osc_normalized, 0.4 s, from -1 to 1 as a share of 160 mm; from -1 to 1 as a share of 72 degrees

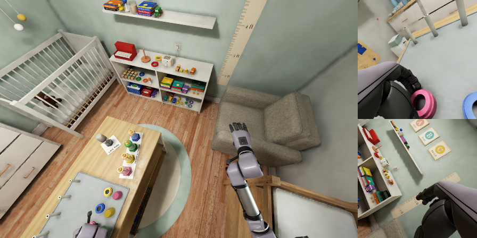R 408 -369 1163, 42 -38 -82, 89 2 45, 96, tips 15 -12 123, 26 105 124, 5 106 125, -16 106 122, -40 102 103. L 101 585 810, 0 -1 -100, 19 -98 1, 59, tips 15 -9 125, 24 -84 126, 5 -82 126, -11 -40 66, -27 -38 59. Base. Camera 224 -12 1800, 48 -9 -87, -19 -98 0

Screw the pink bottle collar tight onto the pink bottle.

[0.000, 0.000, 0.000, 0.000, 0.000, 0.000, -1.00, 0.000, 0.000, 0.000, 0.000, 0.000, 0.000, 0.000, 0.000, 0.000, 0.000, 0.000, 0.000, 0.000, 0.000, 0.000, -0.002, 0.001, -0.014, 0.000, 0.000, 0.000, 0.05, 0.001, -0.033, 0.000, -0.003, 0.035, 0.000, 0.000, 0.048, 0.000, 0.000, 0.000, 0.000, 0.000, 0.000, 0.000, 0.000, 0.000, 0.000]
